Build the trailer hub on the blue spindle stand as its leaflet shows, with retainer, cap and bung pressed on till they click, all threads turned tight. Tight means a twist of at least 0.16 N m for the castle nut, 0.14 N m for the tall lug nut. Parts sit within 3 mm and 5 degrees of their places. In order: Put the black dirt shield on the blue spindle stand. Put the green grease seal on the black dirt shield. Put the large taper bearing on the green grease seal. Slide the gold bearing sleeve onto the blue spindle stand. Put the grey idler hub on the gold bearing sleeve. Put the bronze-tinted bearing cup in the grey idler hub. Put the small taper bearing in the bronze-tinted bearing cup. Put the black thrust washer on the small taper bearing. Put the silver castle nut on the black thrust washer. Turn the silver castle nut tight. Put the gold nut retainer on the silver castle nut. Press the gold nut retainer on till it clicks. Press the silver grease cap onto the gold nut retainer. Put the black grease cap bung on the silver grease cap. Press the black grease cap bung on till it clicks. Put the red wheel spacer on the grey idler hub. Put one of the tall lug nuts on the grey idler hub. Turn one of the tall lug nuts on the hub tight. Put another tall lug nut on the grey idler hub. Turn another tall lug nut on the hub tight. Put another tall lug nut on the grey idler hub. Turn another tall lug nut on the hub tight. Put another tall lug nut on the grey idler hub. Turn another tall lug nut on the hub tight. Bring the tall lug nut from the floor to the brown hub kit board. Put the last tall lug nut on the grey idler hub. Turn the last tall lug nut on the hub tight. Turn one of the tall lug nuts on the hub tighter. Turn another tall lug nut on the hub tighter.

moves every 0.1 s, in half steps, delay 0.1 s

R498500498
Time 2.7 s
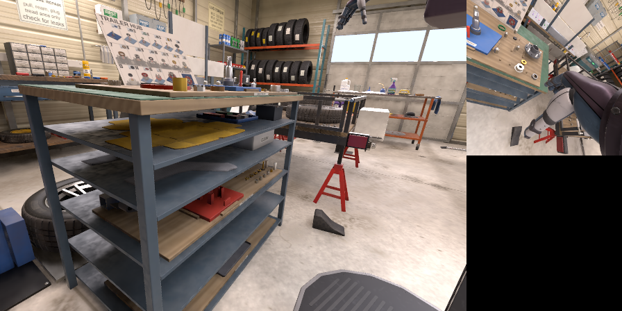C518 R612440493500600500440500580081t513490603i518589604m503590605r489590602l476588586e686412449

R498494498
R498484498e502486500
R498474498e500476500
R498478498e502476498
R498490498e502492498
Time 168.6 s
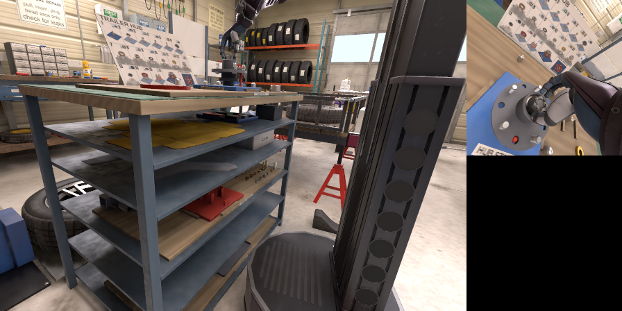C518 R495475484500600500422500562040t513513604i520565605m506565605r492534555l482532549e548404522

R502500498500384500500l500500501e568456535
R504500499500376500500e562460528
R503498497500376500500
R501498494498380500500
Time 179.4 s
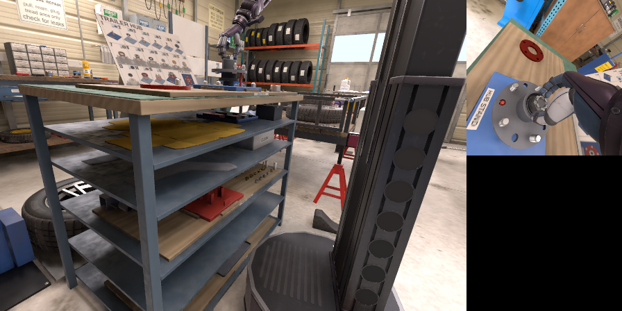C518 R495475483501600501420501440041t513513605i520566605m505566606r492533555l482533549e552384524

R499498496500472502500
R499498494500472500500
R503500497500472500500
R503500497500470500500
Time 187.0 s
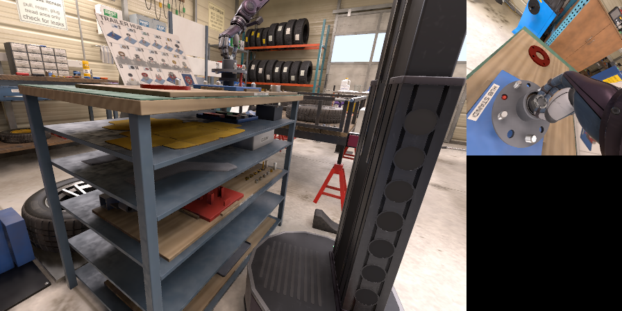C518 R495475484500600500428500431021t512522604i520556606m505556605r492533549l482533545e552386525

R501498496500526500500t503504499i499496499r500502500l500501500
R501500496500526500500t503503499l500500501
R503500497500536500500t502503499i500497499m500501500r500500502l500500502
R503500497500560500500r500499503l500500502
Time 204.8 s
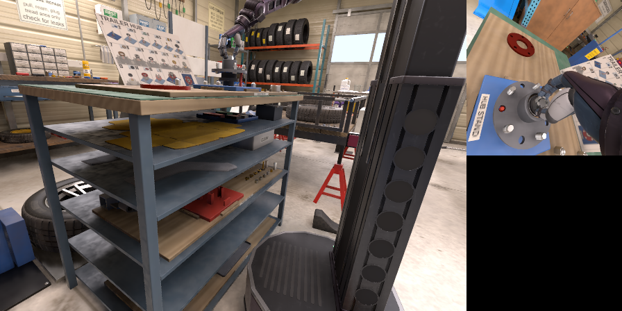C518 R496475483500600500409500459021t509523604i520555605m507558605r492534548l482534544e564400528

R501498494500560500500
R501498494500572500500
R499498494500562502500
R499498496500538502500t513533484m497480491r500501499
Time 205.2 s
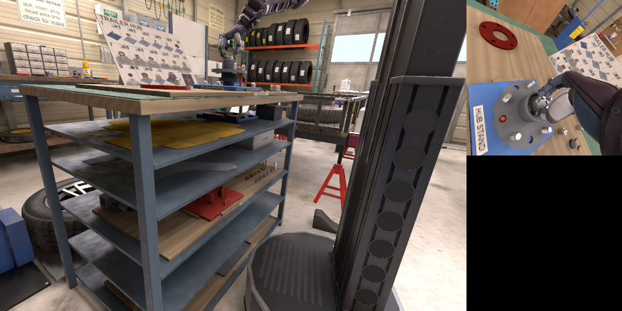C518 R496475483500600500400500494020t508524604i520555605m508558605r491535548l482535543e565406528

hold
Rt515533484
hold
Rt513527488i498488496m499486494
Rt505511497i499495499m499495498
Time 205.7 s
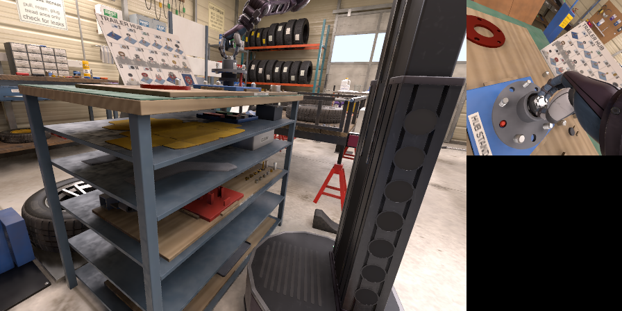C518 R496475483500600500400500505019t509524604i521555605m505556605r491536547l482535543e564408527

Rt499499500i500501500m500501500
Rt500497500i500503500m501504500
Rt501496500i500505500m501505500
R501498494t504490500i500510500m501510500r500500501l500499503
Rt505490500i499507500m500510499r500498505
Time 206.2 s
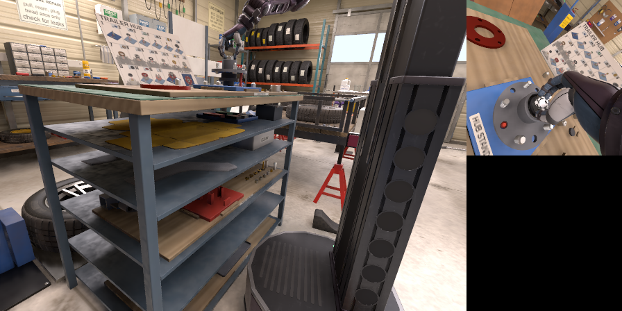C518 R496475483500600500400500505027t507520604i521558605m506560605r491536547l482535543e564408527

Rt504494500m500504500r500499504l501498503
Rt502499500m499499500r500498504l501499504
R500500498r500498503
Rr500499503
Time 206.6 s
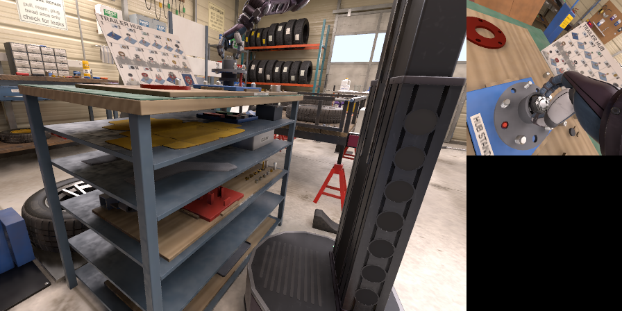C518 R496475482500600500400500505042t512511604i520565605m506567605r491534551l482533547e564408527

Rl500500501
Rl500500501
Rr500501501
R500500500500482498500
R502502502500444498500e510466510
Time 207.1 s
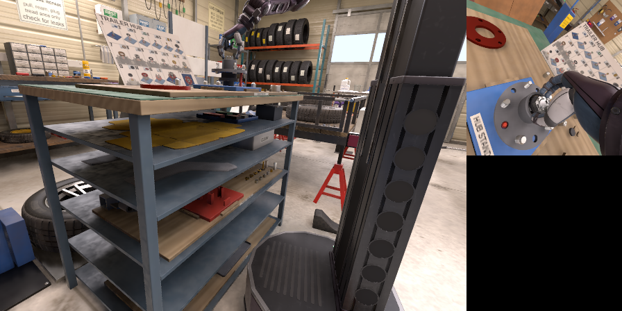C518 R496475482500600500400500505041t512512604i520565605m505566605r492533555l482533550e564408527

R501502504500416498500
R501498504500416500500
R500498500498426500500
R498498498498434500500
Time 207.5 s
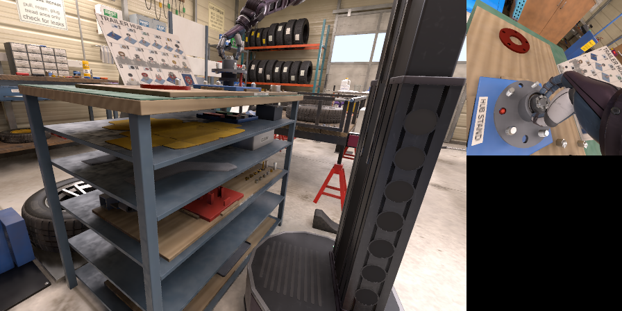C518 R496476483501600501407501462041t512512604i520565605m505565605r492534555l482533550e564401528

R498498500500438500500e469468493
R498498500502442502500e487506495
R501498496500442500500e502534498
R503498497500436500500
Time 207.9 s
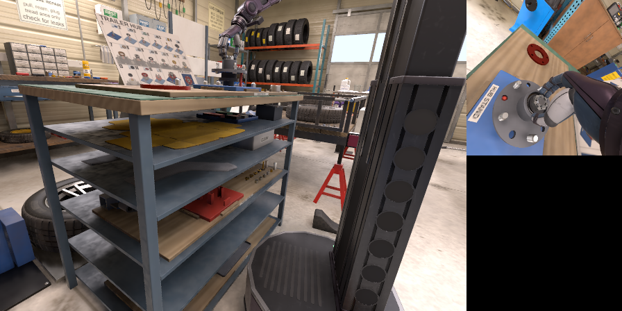C518 R495476484501600501430501429041t512512604i520565605m505566605r492534555l482533550e559395527

R503498497500418500500
R501498496498414500500t500508500i500492500m500492500
R499498494498438500500t500512500i500489500m500488500
Rt500511500i500489500m500488500
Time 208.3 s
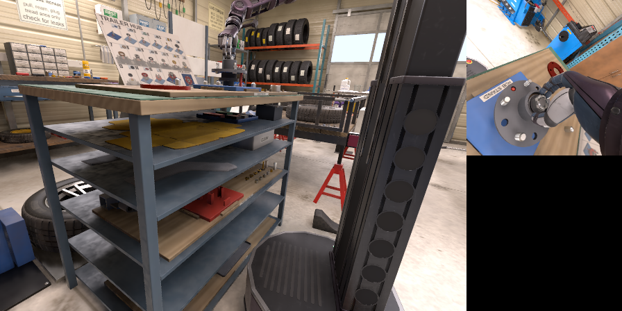C518 R496475484500600501471501404037t512514604i520563605m505564605r492534555l482533550e556402525

Rt500508500i500496500m500498500
Rt501506499i499497499m500497498
Rt502520493i498491496m500490495r500500498l500500498
Rt504530487i498484494m499484492l501500498
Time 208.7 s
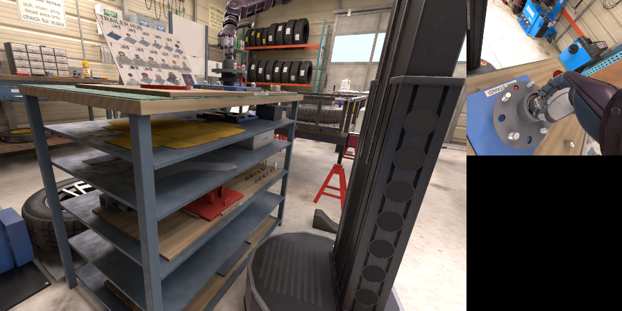C518 R496475483500600500483500402024t512521605i520557606m505558606r492534555l482533550e554403524

Rt504530487i498483494m499484493r500500498
R500498498500508500500t504531486i498481494m499482492r500500498l501501498
R502500498500532500500r500500498
R502500498500556500500r500500498l500500498
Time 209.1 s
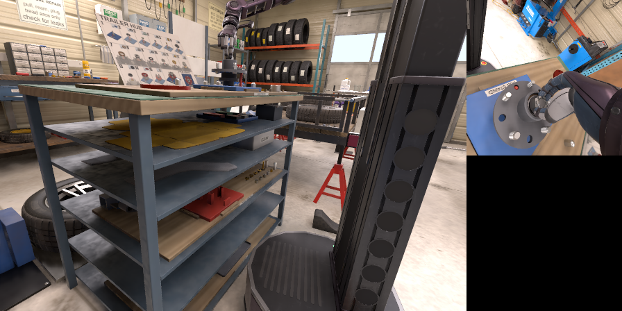C518 R496475483500600500481500402021t512523604i519556605m504557605r492534553l483533548e554403525

R505500497502568500500m501483493r500500498l500500498
R505500497502564500500
R505498495500540500500r500500498l500500498
R505498495498518500500
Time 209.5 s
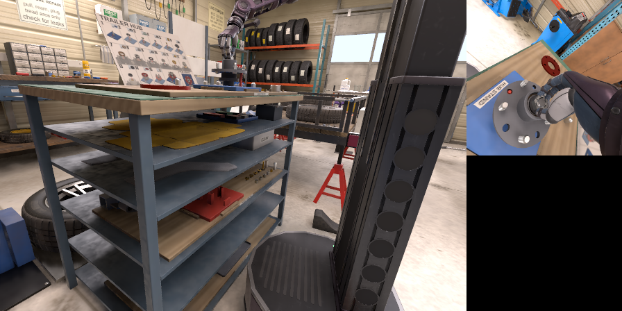C518 R496475483500600501446501416018t507524603i521555605m504555605r492534550l482533545e560401527

R505500497500504500500t512530486r500501498l500501498
hold
Rt514530486
hold
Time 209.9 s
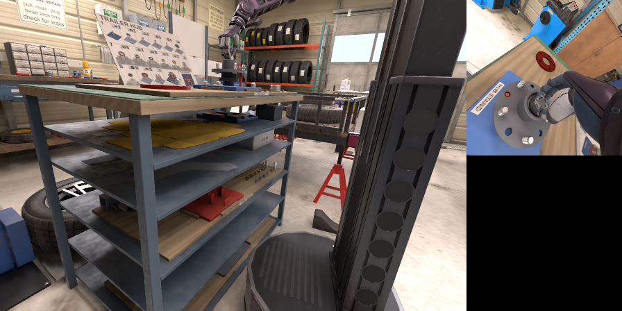C518 R496475483500600500440500420018t506524603i521554605m505556605r492535548l482534543e561400527

R505500497500518498500t514530486r500501499l500501500
R505500495500544498500
R506500493500562498500t515530486i496483493e520502504
R506500491500570500500
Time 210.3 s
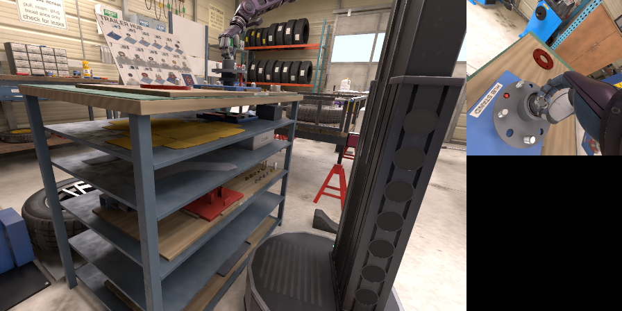C518 R496475483501600500432501427018t506525603i521554605m505555605r492535547l482535543e561399528

R506498493500558502500t519530486m499483492
hold
R503498495t522530485i497483493
hold
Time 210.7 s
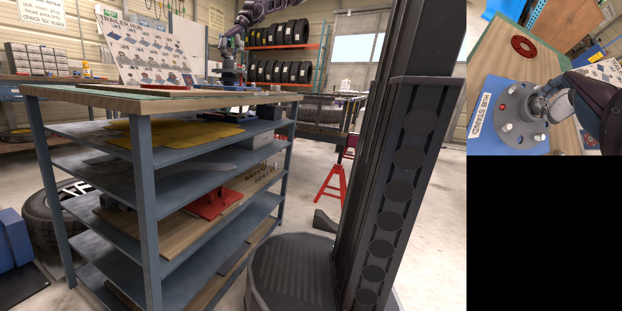C518 R496475483500600500411500455017t502525602i520554605m504555605r492536547l482535543e566403528

hold
Rt516522492i498487496m500488495
Rt506506499i499496499m500496499
Rt500499500i500501500m500501500
Rt500497500i499504500m500503500
Rt502494501i500506500m500505500
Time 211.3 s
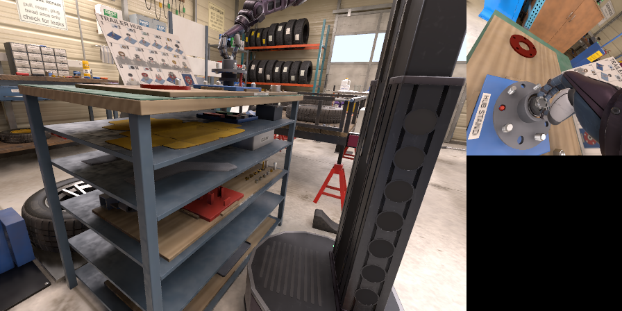C518 R496475483500600500411500455019t501524602i521555605m504556605r492536547l482535543e566403528

R503500497500502500500t508488502i500512500m501511500r500498502l500500502
Rt512488502i500508500r500499505l500498504
Rt509494501m501504500r500499504l501497504
Rt504499501l501499504
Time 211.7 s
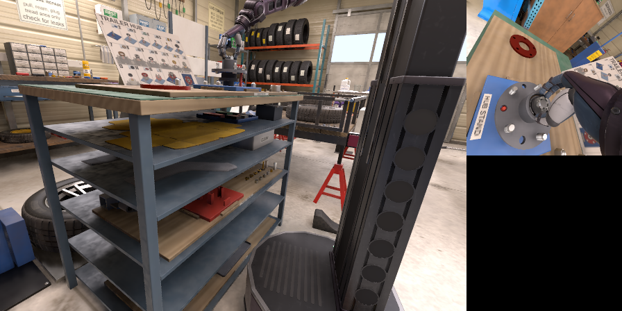C518 R496475482500600500410500456040t508513604i520565605m504566605r492534549l482535545e566403528

Rt501502500r500500502l500500502
R500492498l500500502
R500468498r500500502
R505444505t500497500i500503500m500503500
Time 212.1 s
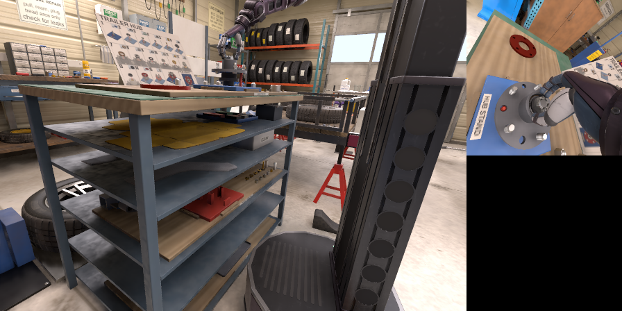C518 R496475483500600500410500456040t512513604i520566605m505566605r492534553l482533549e566402528

R522446529498498498500r500500502l500500501
R541466556498494498500
R555500575497492497500
R560524583495492497500
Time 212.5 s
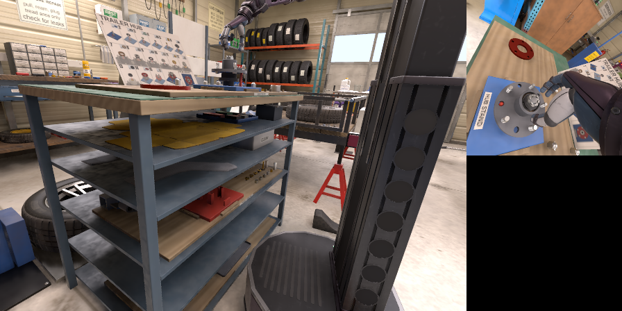C518 R500466488501600499411501455046t512510604i520568605m505569605r492534555l482533550e573397530

R560540584495492497500
R560542584495492497500
R560544584497492497500
R559544586497492497500
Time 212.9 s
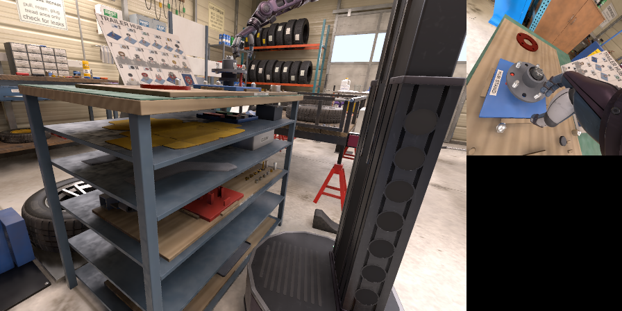C518 R511472504503600496413500450046t512510604i520569605m505569605r492534555l482533550e586397531

R560544584497490497500
R560544584495490497500
R560542584495490497500
R558542584497492497500
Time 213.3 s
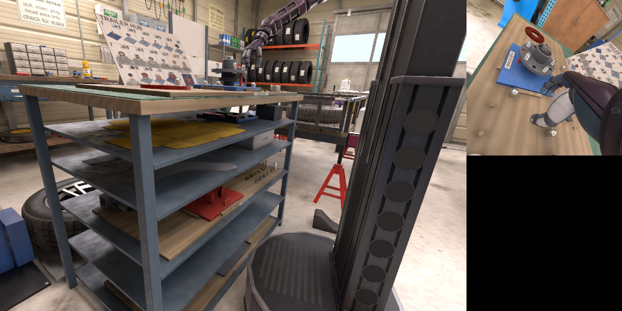C518 R523481520505600493416500446046t512510604i520569605m505569605r492534555l482533550e591398530

R556542584497492497500
R553540577497492495500
R544532563
R532522544498496498500
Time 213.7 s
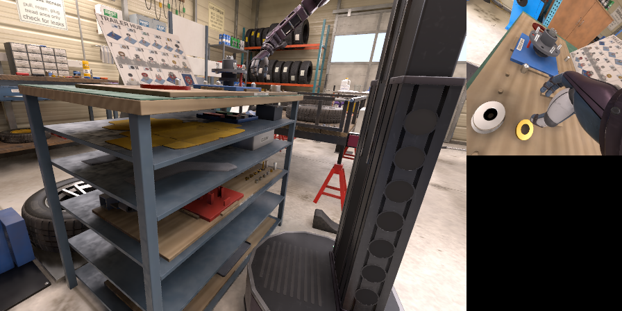C518 R535490538508599489419500441046t512510604i520569605m505569605r492534555l482533550e589403530

R516512522
hold
hold
hold
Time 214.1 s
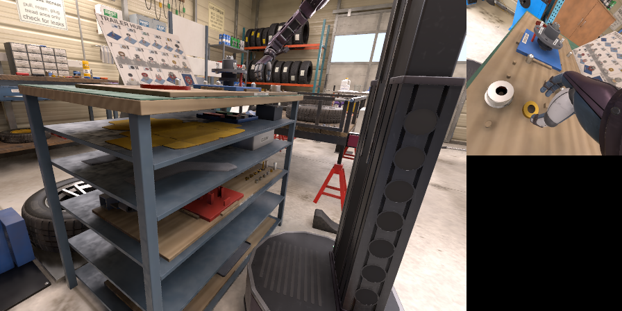C518 R538492542508599489420500440046t512510604i520569605m505569605r492534555l482533550e587405530

R499522496502498500500e494522499
R499546496e485540495
R499560496e477554491
R500552498e480548489
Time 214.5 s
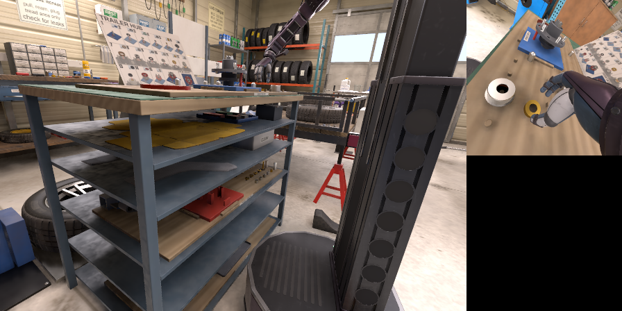C518 R538496542508599489421500439046t512510604i520569605m505569605r492534555l482533550e586408529

R501534496
hold
R500502498
Rt501506500i500495500m500495500
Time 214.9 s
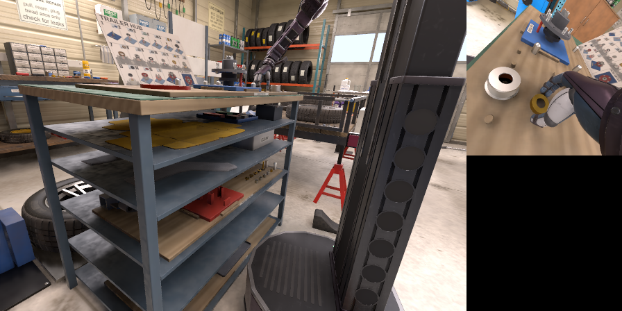C518 R538503542508599489421500439046t512510604i520569605m505569605r492534555l482533550e584415528

hold
Ri500495500m500495500
Rt500504500i500495500m500495500
Rt500504500i500495500m500495500
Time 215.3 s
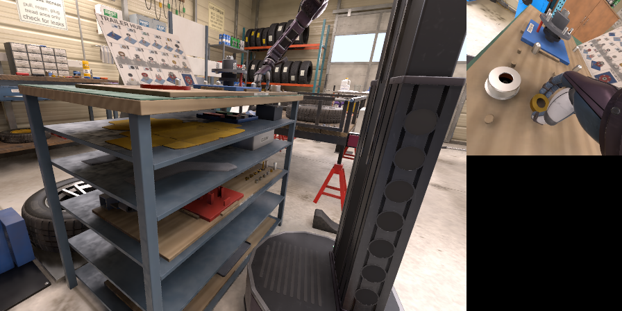C518 R538503542508599490421500439036t513515604i520564605m505565605r492534555l482533550e584415528

Rt500501500i499500500m500495500
Ri499499500m500499500
Rt500507499i499497500m500497499l500500499
Rt501513498i500493499m500495498r500500497l501500498
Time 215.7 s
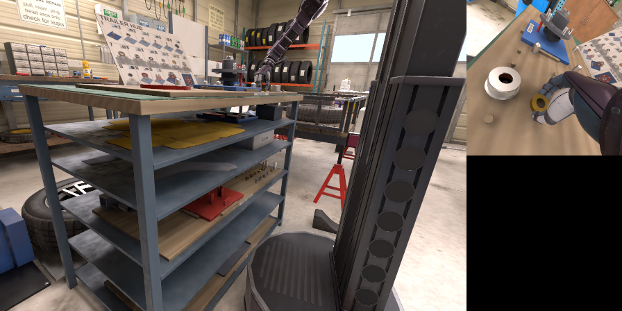C518 R538503542508599490421500439034t513515605i520562605m505562606r492534555l482533550e584415528

Rt501516497i500492499m500493498
Rl501500498
Rt501516497i499491498m500492498r500500498l500500498
Rr500500498l500500498
Rr500500498l500500498
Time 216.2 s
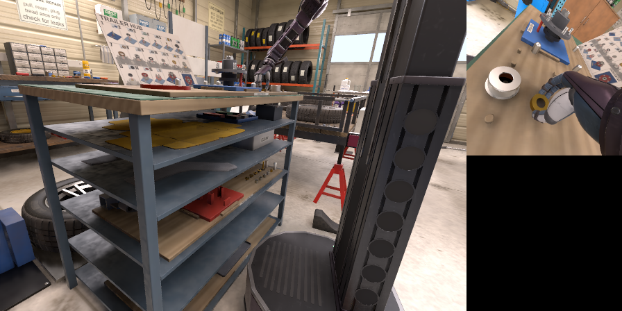C518 R538503542508599490421500439031t513517605i521561605m505561605r492534552l482533547e584415528

hold
Rt501516496r500500498l500501498
hold
hold
Rr499501499l500501499
hold
hold
hold
Rr500501499
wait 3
R492474488500498500500
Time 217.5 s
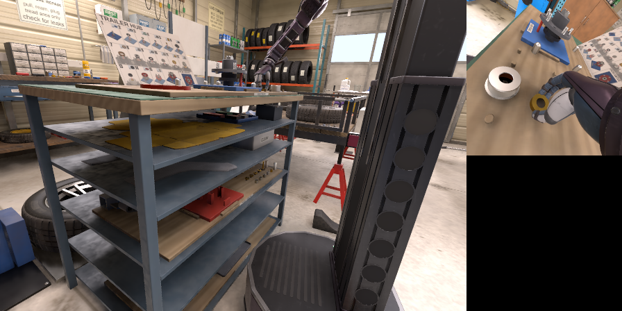C518 R538503542508599490421500439031t513517605i520560605m505561605r491536547l482535543e584415528

R483450474
R465438452500494500500
R452442430500492500500
R442446418498490500500
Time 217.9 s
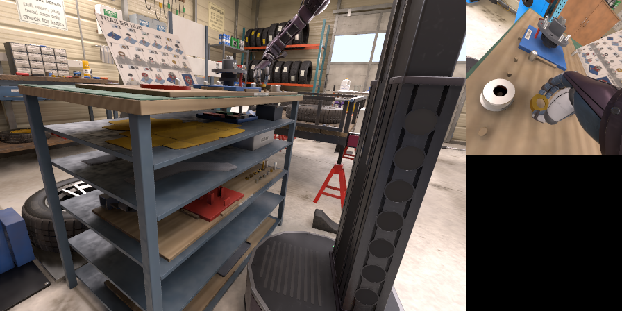C518 R535497538509599490422500438031t512517605i521560605m505561605r491536547l482535543e587409529

R440448416498490500500
R440448416500490500500
R440448416500490500500
R440448416500490500500
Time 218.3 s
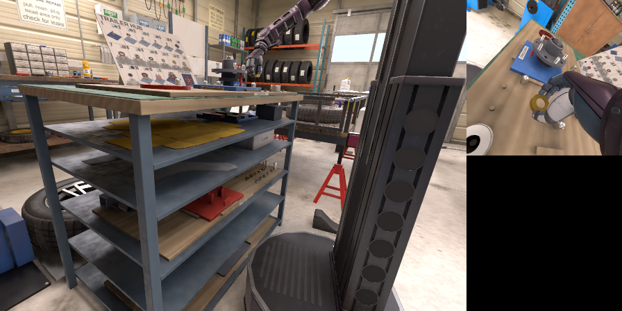C518 R524487522510599490426501433031t512517605i521560605m505561605r491536547l482535543e587405530

R441450414498490500500
R441450414498490500500
R441450414498490500500
R441448414500490500500
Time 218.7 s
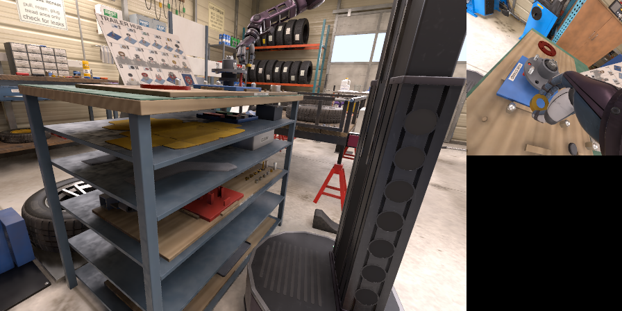C518 R513477507510599491430501428031t512517605i521560605m505561605r491536547l482535543e581404530

R441448414500490500500
R441452414500490502500
R444462418500492500500
R460496438500494500500
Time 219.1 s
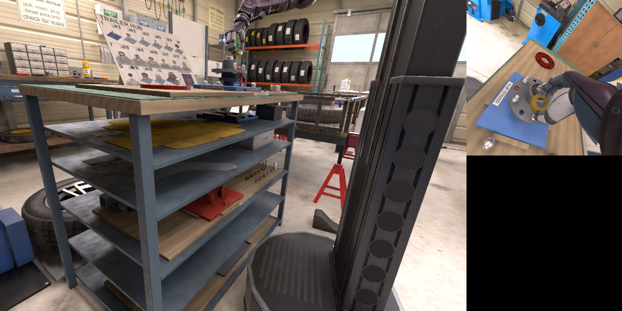C518 R501468491511599492435501424031t512517605i521560605m505561605r491536547l482535543e571405529

R477526464500496500500e460514487
R493534486e485508495
Re494502499
hold
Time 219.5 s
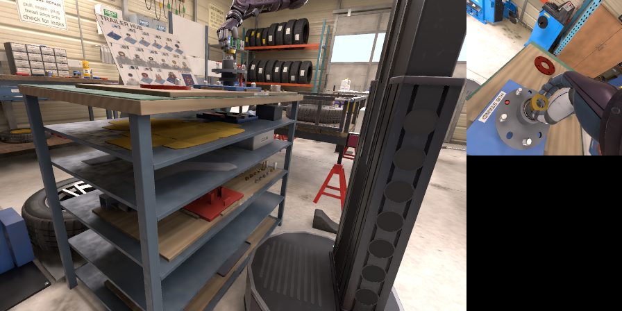C518 R496470483512599492438501422031t512517605i521560605m505561605r491536547l482535543e563407527

hold
Rt502516496m500493498l500500499
hold
R500502500
